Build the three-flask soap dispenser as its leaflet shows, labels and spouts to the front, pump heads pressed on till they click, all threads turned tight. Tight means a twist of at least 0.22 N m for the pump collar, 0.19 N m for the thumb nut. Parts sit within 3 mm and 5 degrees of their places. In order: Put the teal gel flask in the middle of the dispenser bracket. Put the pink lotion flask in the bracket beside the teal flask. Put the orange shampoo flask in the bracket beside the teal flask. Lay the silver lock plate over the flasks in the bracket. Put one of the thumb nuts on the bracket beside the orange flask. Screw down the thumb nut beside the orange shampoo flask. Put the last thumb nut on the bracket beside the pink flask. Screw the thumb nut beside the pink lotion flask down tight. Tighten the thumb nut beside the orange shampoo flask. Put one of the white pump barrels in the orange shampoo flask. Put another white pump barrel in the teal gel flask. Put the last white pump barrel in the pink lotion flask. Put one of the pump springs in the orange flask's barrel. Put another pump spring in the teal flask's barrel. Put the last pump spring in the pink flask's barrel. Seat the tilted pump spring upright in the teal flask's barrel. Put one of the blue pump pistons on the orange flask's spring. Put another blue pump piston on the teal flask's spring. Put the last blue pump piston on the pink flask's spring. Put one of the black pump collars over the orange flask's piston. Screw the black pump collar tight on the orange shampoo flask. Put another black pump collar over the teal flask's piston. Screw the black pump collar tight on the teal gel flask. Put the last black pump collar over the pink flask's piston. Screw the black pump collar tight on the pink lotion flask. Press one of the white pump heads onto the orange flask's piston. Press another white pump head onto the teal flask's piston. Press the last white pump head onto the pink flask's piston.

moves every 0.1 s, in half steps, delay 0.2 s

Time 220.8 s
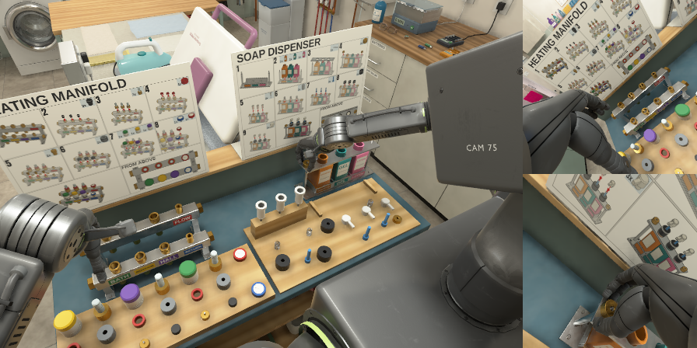C544 R534666433500600500455500589029t513517605i519557605m505561605r492534555l482533550e612593389 L435616325500600500545500411081t513510603i518411604m503410605r489410602l476412586e433596233

R539500504
R541502518i500502500
R544502521m497490499
R546502519m497486498
R541502518i498495499m498486498
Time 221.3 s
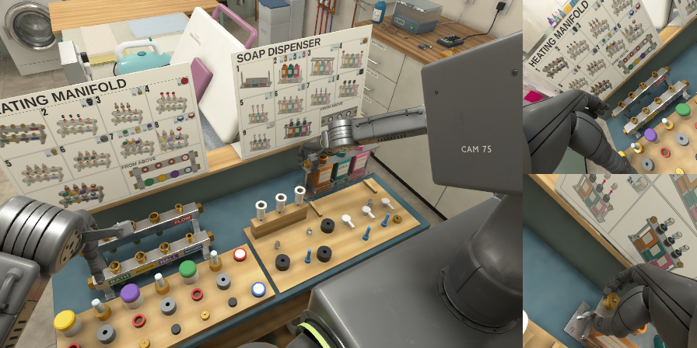C544 R538666431499600500454499589038t513517605i521564606m507572606r492534555l482533550e616593388 L434616325500600500545500411081t513510603i518411604m503410605r489410602l476412586e433596233

R509500519i497490499m499490498
R469500519i498488499m500501500e455498511
R441498497i499492499m500504501e438498516
R437500472i500495499
R469500456
